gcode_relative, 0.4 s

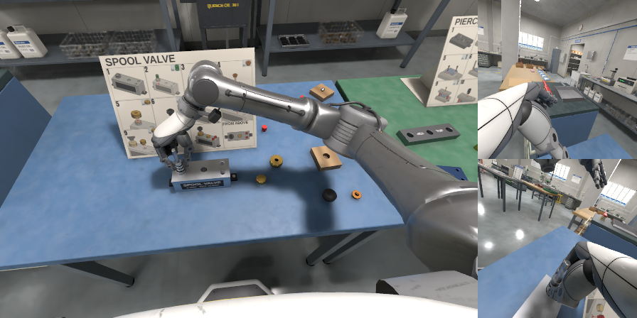R 471 124 97, -24 -1 -97, -21 98 4, 7, tips 16 33 134, 17 62 135, 7 49 68, -12 46 60. L 412 514 330, 75 6 -66, -7 -98 -18, 104, tips 9 10 133, 25 -112 135, 6 -113 135, -11 -113 131. Base. Head -6 54. Camera 127 -5 578, 58 -6 -81, -10 -100 0

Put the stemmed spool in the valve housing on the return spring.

T1 G91 G1 X-0.5 Y-0.7 Z-14.9 A0.0 B0.0 C0.0 S0.0
T2 G91 G1 X-0.4 Y-0.2 Z0.2
